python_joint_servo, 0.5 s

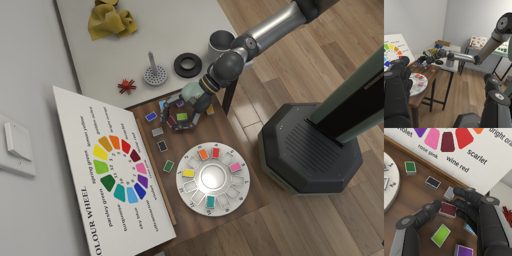R joints -5 22 9 103 -12 -46 92, 616 -438 50, 79 -20 -58, 6 -92 39, 21, tips 0 -20 144, 23 18 147, 0 18 147, -23 20 146. L joints 61 52 -60 92 -48 59 141, 515 87 327, -24 -97 -7, -97 23 10, 126, tips 0 76 145, 23 -74 147, 0 -74 147, -23 -74 147. Torso joints 760. Camera 788 -184 748, -27 -26 -93, -69 72 0
right.servo_j([-0.088, 0.389, 0.165, 1.804, -0.211, -0.808, 1.609])
right.gripper.move(0.021)
right.move_thumb(0.000, -0.020, 0.144)
right.move_index(0.023, 0.018, 0.147)
right.move_middle(0.000, 0.018, 0.147)
right.move_ring(-0.023, 0.020, 0.146)
left.servo_j([1.057, 0.914, -1.053, 1.612, -0.833, 1.032, 2.469])
left.gripper.move(0.126)
left.move_thumb(0.000, 0.076, 0.145)
left.move_index(0.023, -0.074, 0.147)
left.move_middle(0.000, -0.074, 0.147)
left.move_ring(-0.023, -0.074, 0.147)
torso.move(0.760)

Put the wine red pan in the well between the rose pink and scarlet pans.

right.servo_j([-0.093, 0.483, 0.284, 1.803, -0.717, -0.594, 1.759])
right.gripper.move(0.018)
right.move_thumb(0.000, -0.019, 0.144)
right.move_ring(-0.023, 0.018, 0.146)
left.servo_j([1.058, 0.913, -1.053, 1.612, -0.833, 1.032, 2.470])
